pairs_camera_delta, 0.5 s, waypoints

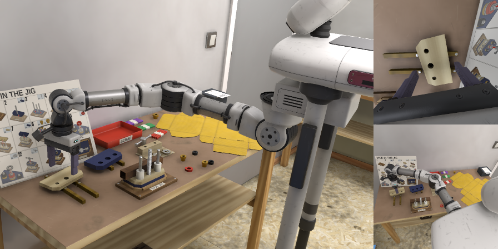R -403 137 1360, -8 93 37, -88 -24 42, 85. Base. Camera 1547, 9 -93 -37

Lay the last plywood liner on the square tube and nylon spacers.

position x=-3 y=+33 z=+13 rotation rx=+0.1 ry=+0.0 rz=+0.1 | base forward=+0 left=+0 turn_left=+0.0
